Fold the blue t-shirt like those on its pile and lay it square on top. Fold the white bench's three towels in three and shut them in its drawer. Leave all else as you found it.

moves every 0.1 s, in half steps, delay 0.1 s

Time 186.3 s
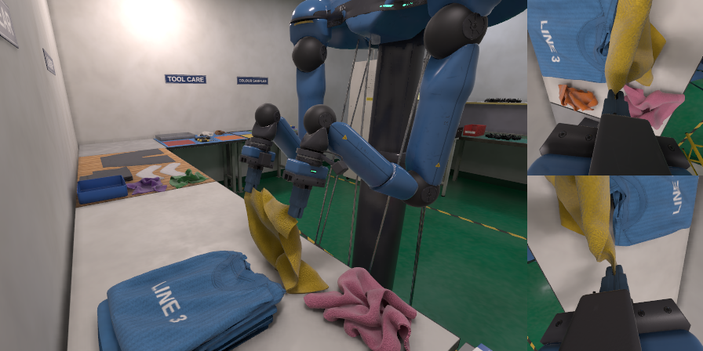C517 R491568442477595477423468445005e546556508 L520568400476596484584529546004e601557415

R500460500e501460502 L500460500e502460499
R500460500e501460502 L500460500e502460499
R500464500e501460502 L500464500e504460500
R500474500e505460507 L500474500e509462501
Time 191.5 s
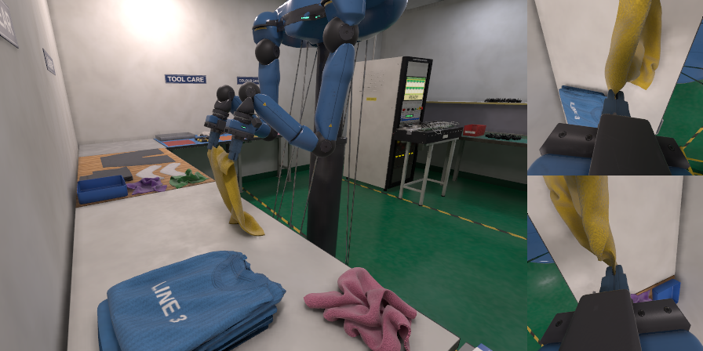C517 R445552524472593478420464451005e506543587 L472553480472595484585532542004e555543496

R463474464498500505500 L471474458497496508500
R465474463499500507500 L472472460497496508500
R463474464499500507500 L469472459497494508500
R463474464498500505500 L469474457496494506500
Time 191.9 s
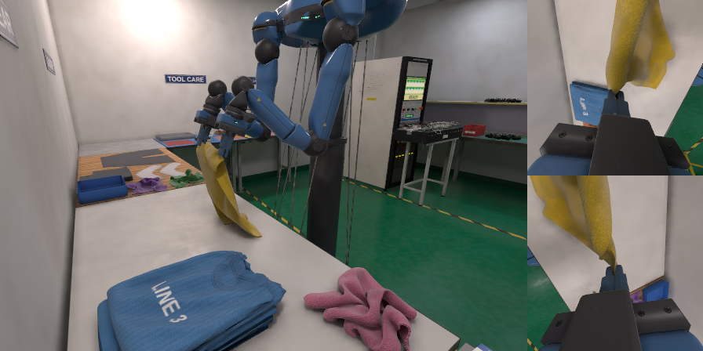C517 R436547516468592477422461451005e497542578 L465547470468593481582537544004e547541494

R461474464498498505500 L469474457496496506500
R461474464498498505500 L469474457499496507500
R463474464496500506500 L469474457499494507500
R463474464497500508500 L469474459496494506500
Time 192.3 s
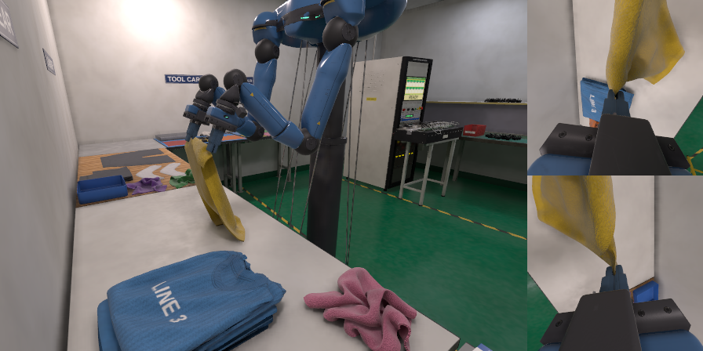C517 R427541508466591476424458451005e489540569 L458541460465591478578541547004e539539490

R463472464499500507500 L469474459496496506500
R463472464498500505500 L469474459497496508500
R465476465498500505500 L472476460499494507500
R478486479 L484484477
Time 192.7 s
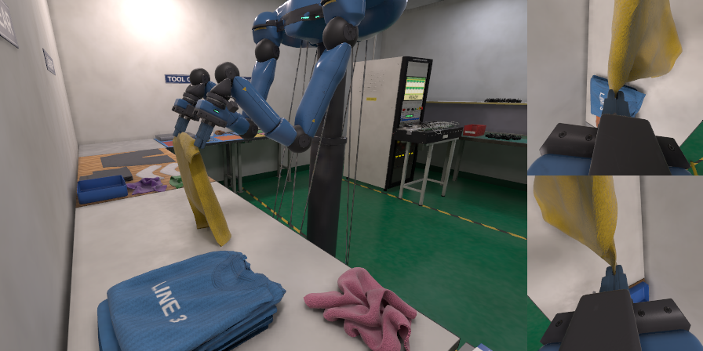C517 R419536500462589474426454451005e482536561 L451536451461589475574546548004e532536486

hold
L503498501498500501500
hold
hold
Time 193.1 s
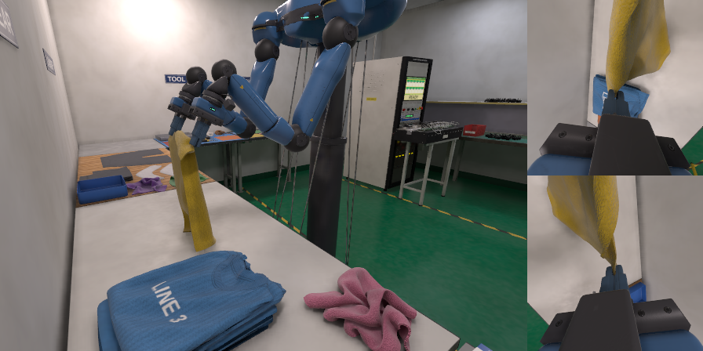C517 R417535498461588474426453452005e480535558 L449535449461588474574547549004e529535484

hold
hold
hold
hold
